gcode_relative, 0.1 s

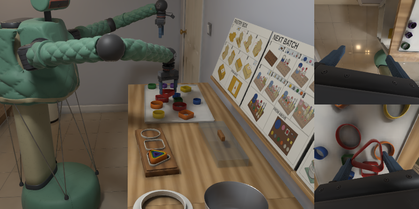R 754 -25 102, 0 0 -100, -85 -53 0, 79. L 630 608 315, 0 0 -100, 0 -100 0, 110. Base. Camera 930 -1704 704, -13 92 -38, 99 14 0

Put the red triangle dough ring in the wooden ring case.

T1 G91 G1 X1.5 Y-23.6 Z0.5 A0.1 B0.0 C-0.6 S70.7
